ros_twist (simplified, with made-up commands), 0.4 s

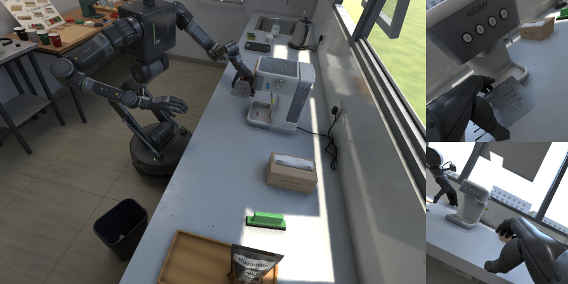R 421 -332 918, 59 43 -68, 68 18 71, 70, tips 15 4 125, 21 90 125, 4 89 125, -12 89 121, -27 90 109. L 584 43 912, 8 -20 -98, -100 -1 -8, 96, tips 9 12 121, 22 -117 119, 4 -102 127, -13 -99 123, -31 -111 98. Base. Camera 962 -1074 1583, -31 66 -68, 87 48 7

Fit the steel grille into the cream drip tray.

right_twist: {linear: {x: 0.001, y: 0.000, z: -0.001}, angular: {x: 0.00, y: 0.00, z: 0.00}}
right_gripper: {position: 0.070}
right_thumb: {thumb_x: 0.000, thumb_y: 0.000, thumb_z: 0.000}
right_index: {index_x: 0.000, index_y: 0.000, index_z: 0.000}
right_middle: {middle_x: 0.000, middle_y: 0.000, middle_z: 0.000}
right_ring: {ring_x: 0.000, ring_y: 0.000, ring_z: 0.000}
right_little: {little_x: 0.000, little_y: 0.000, little_z: 0.000}
left_twist: {linear: {x: 0.098, y: -0.166, z: -0.066}, angular: {x: 0.01, y: 0.01, z: 0.18}}
left_gripper: {position: 0.091}
left_thumb: {thumb_x: 0.000, thumb_y: 0.000, thumb_z: 0.000}
left_index: {index_x: 0.000, index_y: 0.000, index_z: 0.000}
left_middle: {middle_x: 0.000, middle_y: 0.000, middle_z: 0.000}
left_ring: {ring_x: 0.000, ring_y: 0.000, ring_z: 0.000}
left_little: {little_x: 0.000, little_y: 0.000, little_z: 0.000}
cmd_vel: {linear: {x: 0.000, y: 0.000}, angular: {z: 0.000}}
